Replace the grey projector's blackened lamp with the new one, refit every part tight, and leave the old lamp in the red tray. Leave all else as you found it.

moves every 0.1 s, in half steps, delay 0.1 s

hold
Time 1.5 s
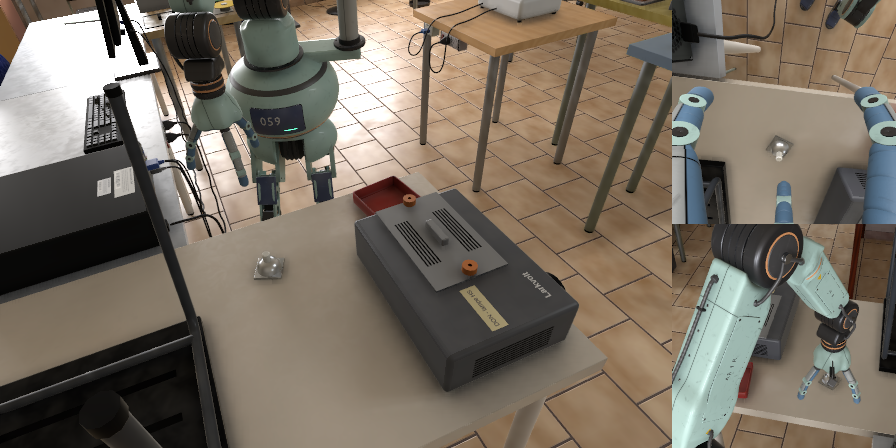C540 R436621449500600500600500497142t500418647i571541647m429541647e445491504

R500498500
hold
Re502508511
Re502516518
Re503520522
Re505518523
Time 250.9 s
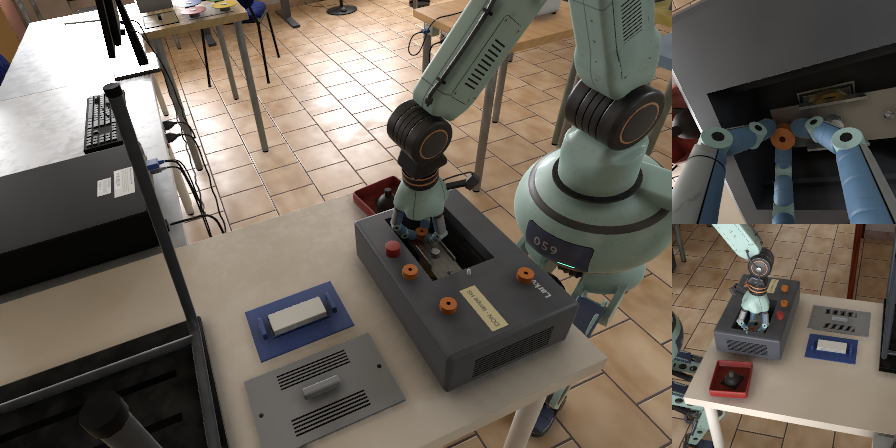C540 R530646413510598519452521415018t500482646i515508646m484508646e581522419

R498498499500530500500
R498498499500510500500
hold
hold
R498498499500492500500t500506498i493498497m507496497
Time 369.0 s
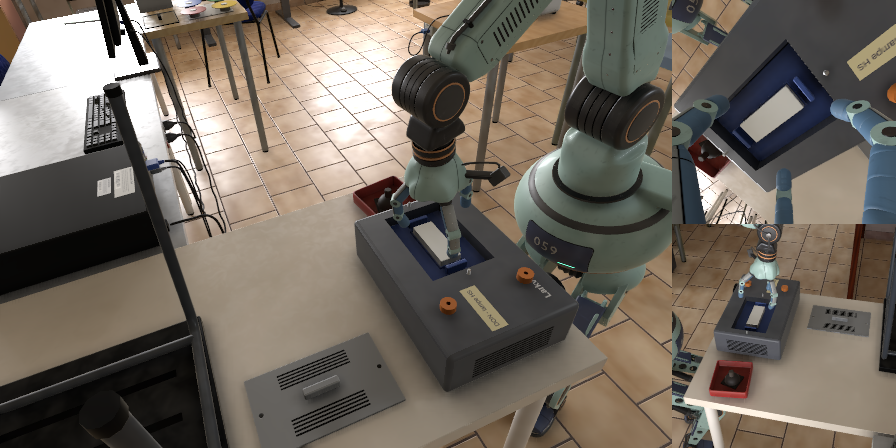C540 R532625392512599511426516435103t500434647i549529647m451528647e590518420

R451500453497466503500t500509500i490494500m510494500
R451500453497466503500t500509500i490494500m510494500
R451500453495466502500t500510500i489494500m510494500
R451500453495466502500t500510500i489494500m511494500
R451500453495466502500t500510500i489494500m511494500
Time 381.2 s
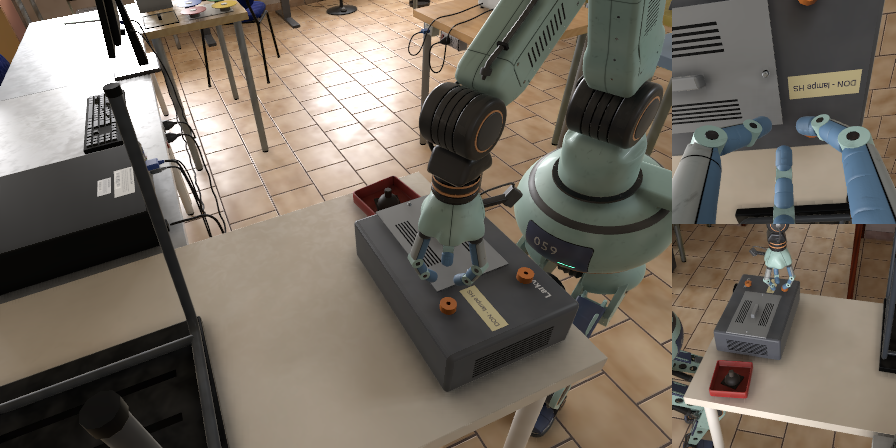C540 R531627367500600501481501402029t500477647i519512647m481511647e590519415

R501508468498470499500
R499508485498486499500
hold
hold
hold
R500510500
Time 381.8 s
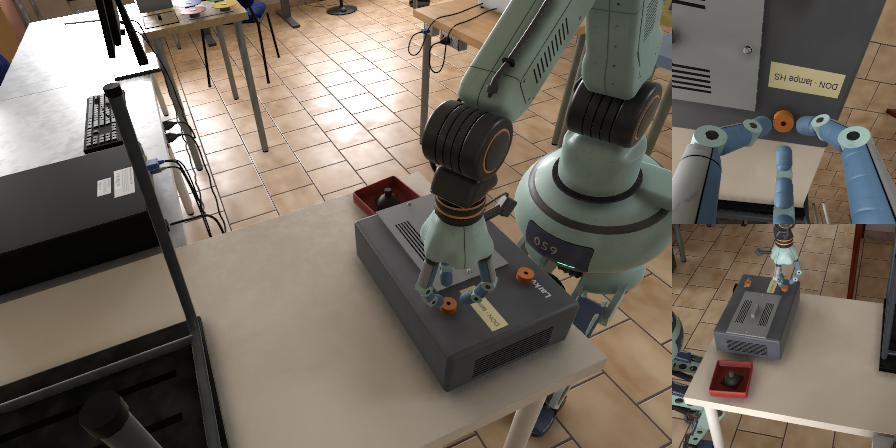C540 R531628360500600501501501400029t500477647i520512647m480511647e587522411

R500520500
R500524500
R499524502
R499522502
R500518500
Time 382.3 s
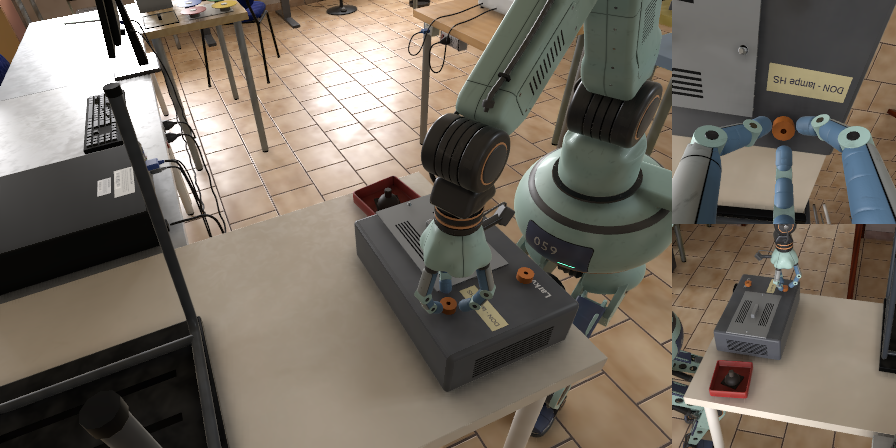C540 R531633360500600501501500400029t500477647i520512647m480511647e585523409

hold
hold
R500500500t500505500i496497500m504498500
hold
Rt500505500i496497500m504497500
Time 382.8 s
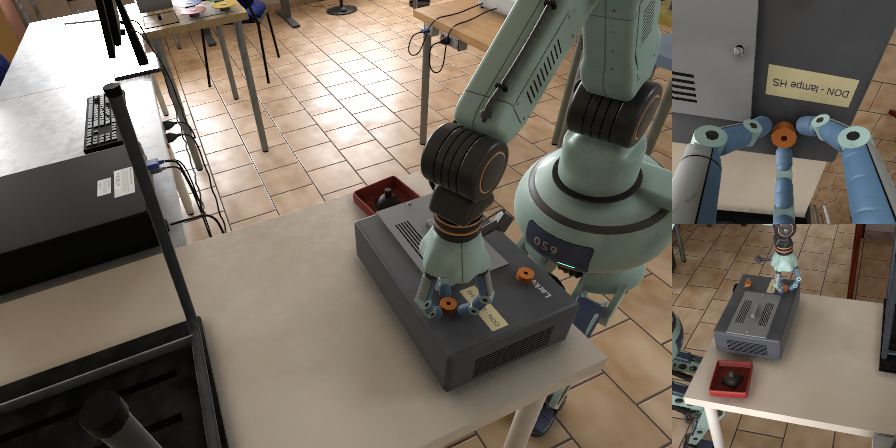C540 R531636360500600500501500400028t500478647i519511647m481511647e584524408

Rt500505500i495497500m504497500
Rt500502499i497499499m502499499
Rt500506497i492496496m508496496
Rt500510495i488493493m513493493
Rt500511495i486492492m514492492
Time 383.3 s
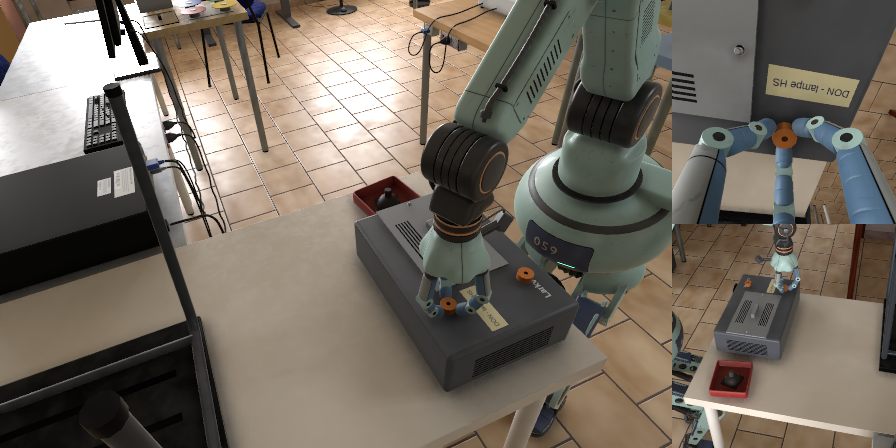C540 R531636360500600500501500400020t500483647i515509647m484509647e584524408

hold
Ri487493493
hold
Ri487494493
hold
R500498500
R500488500
R502474501500496500500
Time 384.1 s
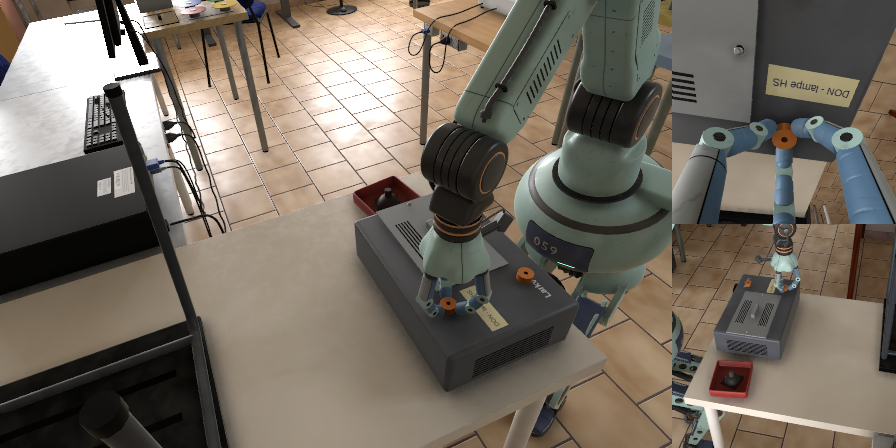C540 R531635360500600500501500400018t500483646i515508646m485509646e584524408

R504460506500482500500
R508454513500462500500
R517470525500432500500
R522490533500406500500
R524498534500396500500
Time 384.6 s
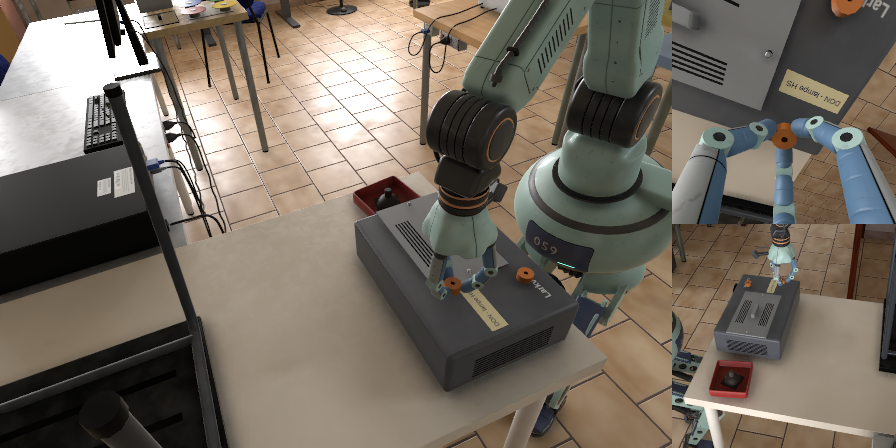C540 R533627363500600500531500405018t500483646i515508646m485509646e589520413

R524500534502396501500
R523500536502394501500
R525502537500394500500
R524508534501398498500
R521516531503404499500
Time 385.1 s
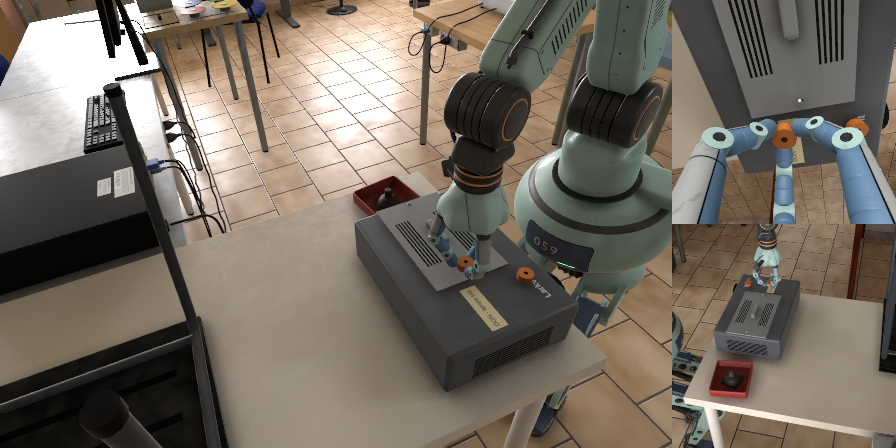C540 R540626373500600501597500475018t500483646i515508646m485509646e596516420

R513522522502438501500
R505526510500474500500
R501518503500492500500
R500506500500498500500
Ri487495494m513492493
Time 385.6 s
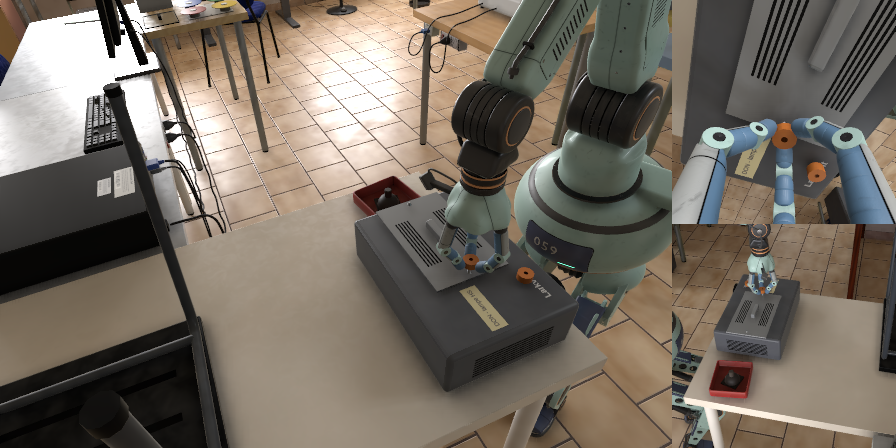C540 R543632378500600501597500524018t500483646i515508646m485509646e597516421

hold
hold
R498504499
R498508499
R500510500
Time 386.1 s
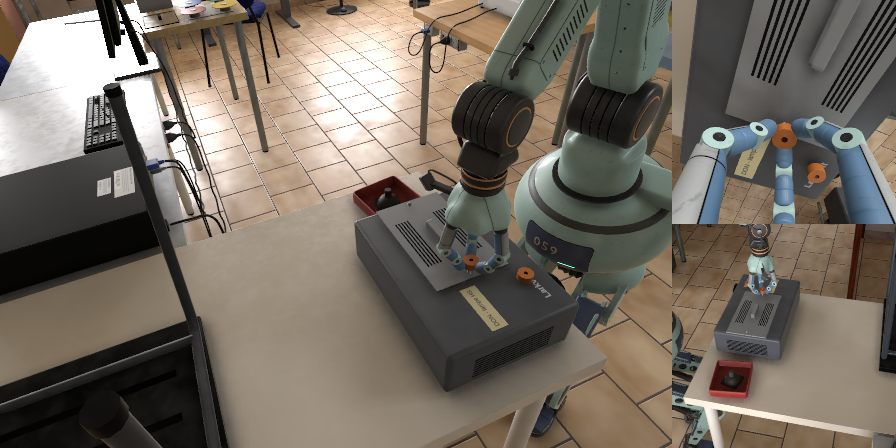C540 R543632378500600501597500524018t500483646i515508646m484509646e597516420

R500510500
R500506500500508500500
R500502500497520501500
R500502500497546501500
R500502500500574500500
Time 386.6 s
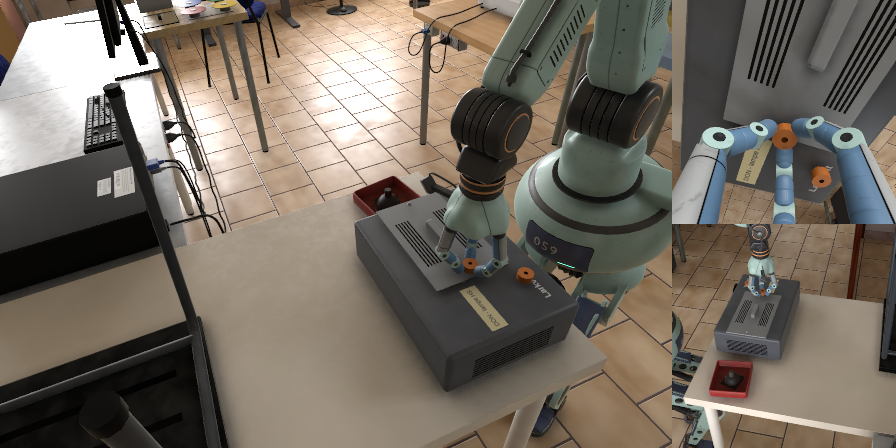C540 R543634378500600501598500517018t500484646i515508646m485509646e596516420

R500502500501598498500
R500502500500612500500
R500502500500616500500
R501502498500618500500
R501502498500616500500
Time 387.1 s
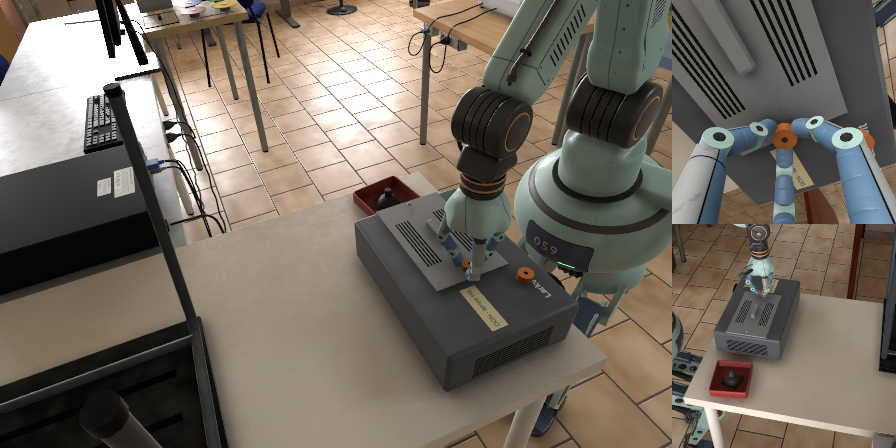C540 R543634378500600500574500433018t500484646i515508646m485509646e596516420

R500502500500618500500i486496493m512491493
R500502500500618500500
R498502499500618500500
R498502499500618500500
R498500499500618500500
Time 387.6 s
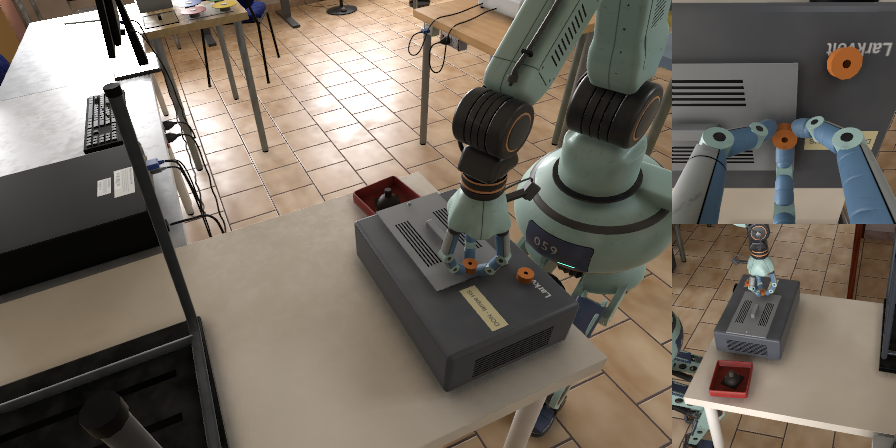C540 R543634378500600501473501404018t500484646i515508646m485509646e596516420

R498500499500618500500
R498502499500616500500
R497502501500616500500
R497500501499618502500
R497500501499618502500
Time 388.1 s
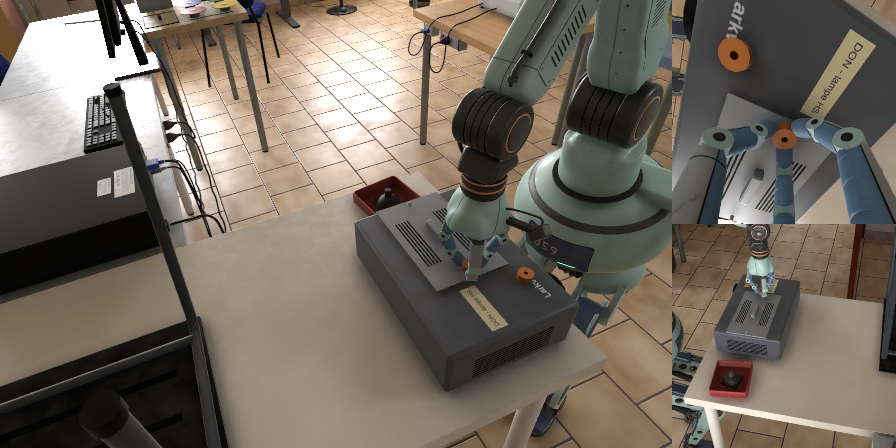C540 R543634378500600501402500481018t500483646i515508646m485509646e596516420

R497500501500616500500
R497500501500616500500
R499502502500616500500
R499500502500618500500
R499500504500616500500
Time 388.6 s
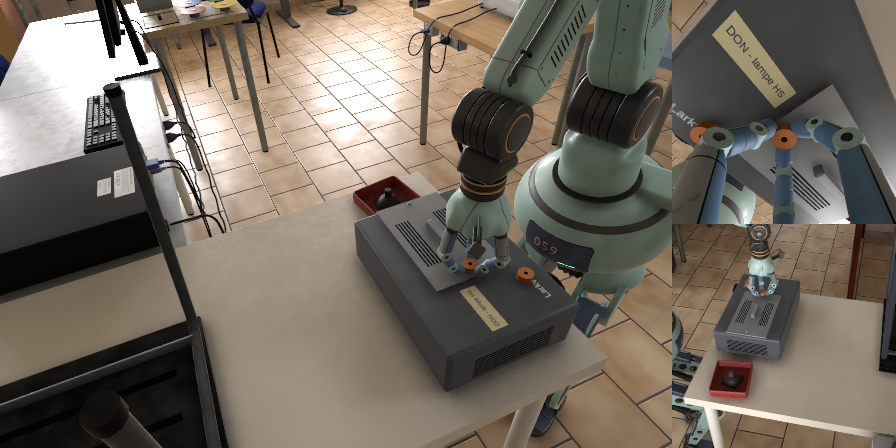C540 R543634378500600501439500579018t500483646i515508646m485509646e596516420

R499500502500612500500
R499500502500602500500
R499498502502582501500
R501496503502558501500
R501498503500530500500
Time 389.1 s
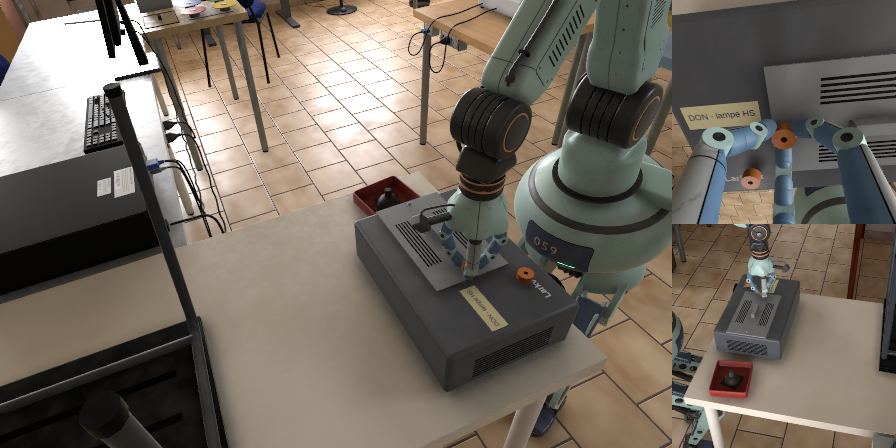C540 R543634378500600501531499595018t500483646i515508646m484509646e596516420

hold
Rt500511495i487497494
hold
Rt500508496i490498496m510494495
R501498503500494500500t500503499i497499499m503498499
R501498503500482500500t500499500i501500500m499501500
